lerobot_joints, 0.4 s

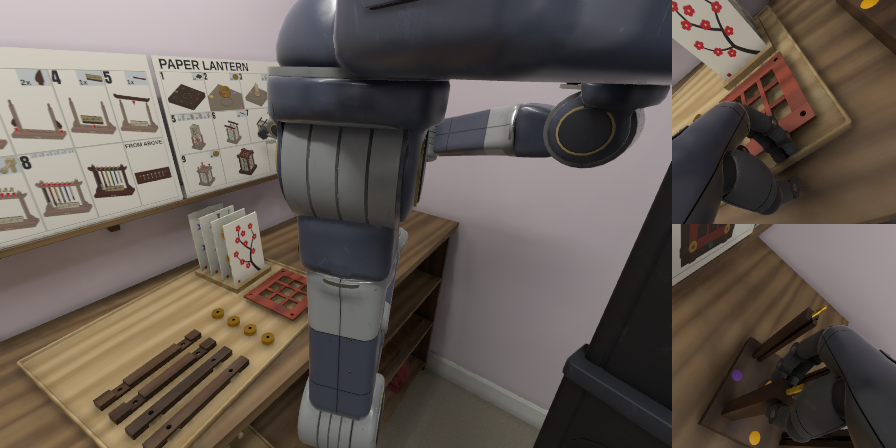R joints -12 80 -69 30 31 -103 103, 647 -64 187, -2 0 -100, 37 -93 0, 17, tips 15 30 124, 23 62 125, 6 62 125, -10 43 56, -22 42 51. L joints -48 5 0 99 -37 -92 71, 390 30 21, 1 0 -100, -89 -46 -1, 21, tips 15 -32 125, 25 -68 126, 7 -68 126, -10 -40 66, -21 -39 60. Torso joints 577. Base. Camera -128 366 498, 76 -50 -41, -54 -84 3
{"right_j1.pos": -11.5, "right_j2.pos": 80.2, "right_j3.pos": -69.0, "right_j4.pos": 30.3, "right_j5.pos": 31.4, "right_j6.pos": -102.7, "right_j7.pos": 103.0, "right_grip.pos": 18, "right_thumb_x.pos": 14.9, "right_thumb_y.pos": 29.8, "right_thumb_z.pos": 124.1, "right_index_x.pos": 23.1, "right_index_y.pos": 61.7, "right_index_z.pos": 124.9, "right_middle_x.pos": 6.1, "right_middle_y.pos": 61.6, "right_middle_z.pos": 125.0, "right_ring_x.pos": -10.0, "right_ring_y.pos": 43.0, "right_ring_z.pos": 55.5, "right_little_x.pos": -22.0, "right_little_y.pos": 42.0, "right_little_z.pos": 50.7, "left_j1.pos": -48.5, "left_j2.pos": 5.3, "left_j3.pos": 0.2, "left_j4.pos": 98.5, "left_j5.pos": -36.6, "left_j6.pos": -92.2, "left_j7.pos": 70.6, "left_grip.pos": 22, "left_thumb_x.pos": 15.2, "left_thumb_y.pos": -31.6, "left_thumb_z.pos": 124.5, "left_index_x.pos": 24.7, "left_index_y.pos": -67.5, "left_index_z.pos": 126.1, "left_middle_x.pos": 6.7, "left_middle_y.pos": -67.8, "left_middle_z.pos": 126.4, "left_ring_x.pos": -9.8, "left_ring_y.pos": -40.1, "left_ring_z.pos": 66.1, "left_little_x.pos": -21.4, "left_little_y.pos": -39.1, "left_little_z.pos": 59.8, "t1.pos": 576.7, "forward.pos": 0.0, "left.pos": 0.0, "turn_left.pos": 0.0}

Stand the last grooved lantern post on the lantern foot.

{"right_j1.pos": -11.4, "right_j2.pos": 80.1, "right_j3.pos": -69.0, "right_j4.pos": 30.6, "right_j5.pos": 31.4, "right_j6.pos": -102.8, "right_j7.pos": 103.1, "right_grip.pos": 2, "right_thumb_x.pos": 15.9, "right_thumb_y.pos": 45.9, "right_thumb_z.pos": 119.2, "right_index_x.pos": 22.1, "right_index_y.pos": 53.8, "right_index_z.pos": 122.3, "right_middle_x.pos": 5.5, "right_middle_y.pos": 53.6, "right_middle_z.pos": 122.0, "right_ring_x.pos": -10.1, "right_ring_y.pos": 42.8, "right_ring_z.pos": 55.6, "right_little_x.pos": -21.6, "right_little_y.pos": 42.0, "right_little_z.pos": 50.7, "left_j1.pos": -52.6, "left_j2.pos": 3.5, "left_j3.pos": -3.5, "left_j4.pos": 100.1, "left_j5.pos": -37.2, "left_j6.pos": -96.7, "left_j7.pos": 76.7, "left_grip.pos": 4, "left_thumb_x.pos": 15.4, "left_thumb_y.pos": -31.8, "left_thumb_z.pos": 123.9, "left_index_x.pos": 23.1, "left_index_y.pos": -58.7, "left_index_z.pos": 124.1, "left_middle_x.pos": 6.0, "left_middle_y.pos": -59.1, "left_middle_z.pos": 124.3, "left_ring_x.pos": -10.2, "left_ring_y.pos": -40.1, "left_ring_z.pos": 65.9, "left_little_x.pos": -20.6, "left_little_y.pos": -39.4, "left_little_z.pos": 59.5, "t1.pos": 576.5, "forward.pos": -0.1, "left.pos": -0.1, "turn_left.pos": 0.0}
